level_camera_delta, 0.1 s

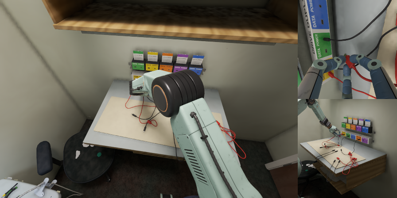R -14 629 614, 20 73 66, -59 62 -51, 12, tips 0 -12 147, 13 7 147, -13 7 147. Base. Head 8 50. Camera 1554, 0 77 64, 100 0 0

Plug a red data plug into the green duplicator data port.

R500501516503485489501t500500499i471496484m528496484
